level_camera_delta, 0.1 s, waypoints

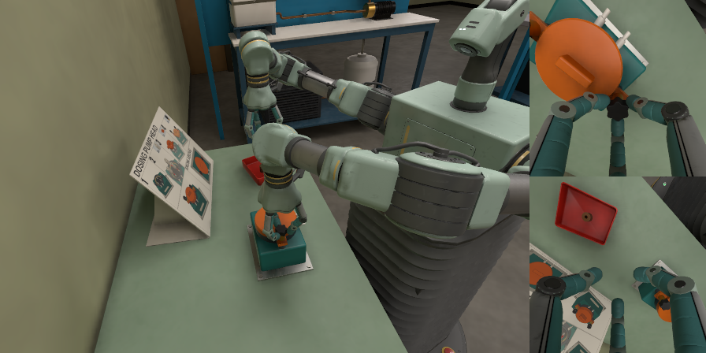R -37 430 795, 0 100 0, 35 0 -94, 46, tips 0 -31 147, 27 15 147, -27 16 147. L 3 524 479, 0 100 0, 99 0 -10, 25, tips 0 21 146, 19 -9 146, -17 -10 146. Base. Camera 669, -4 60 80, 100 7 0

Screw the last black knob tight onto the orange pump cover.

R500500500500500499498t500501499i500500500m500500500 L500499500500500500509t500505500i505497500m495498500 B500501500
